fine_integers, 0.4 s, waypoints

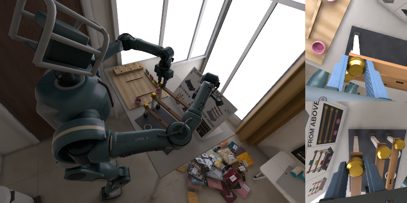R 587 -97 251, 0 0 -100, -80 -60 0, 28. L 480 150 250, 0 0 -100, 43 -90 0, 28. Base. Camera 158 -492 869, 26 62 -74, 95 -31 8
58676,-9700,25103,28121,-13952,-57,2797,47965,15009,24956,-30616,-6950,-13,2805,0,0,0

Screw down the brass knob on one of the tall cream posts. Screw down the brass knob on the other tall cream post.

58700,-9662,25114,21686,-22676,22,4073,47840,14972,25000,-31173,3972,-40,4254,0,12,3
